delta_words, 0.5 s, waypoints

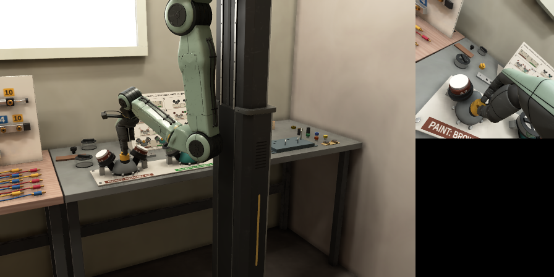R -339 465 1468, 1 100 1, -35 0 94, 2, tips 19 41 149, 22 70 150, 8 54 76, -14 51 68. Base. Camera 568, 0 27 96, 100 0 0

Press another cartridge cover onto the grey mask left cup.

R left 20 up 25 away 11 cw 2 open 10t500493500i498508500m500500507r500498507 B500500500
